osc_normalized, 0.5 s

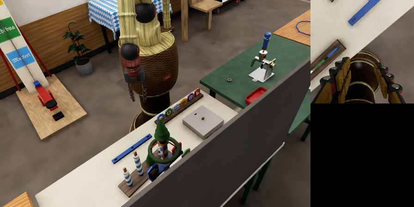R 345 -280 212, -1 0 -100, -56 -83 1, 45. Base. Camera 1168 -638 1012, -63 34 -69, 56 82 -10

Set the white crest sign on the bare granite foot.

[0.084, 0.397, -0.129, -0.007, -0.002, -0.552, 0.58, 0.000, 0.000, 0.000]
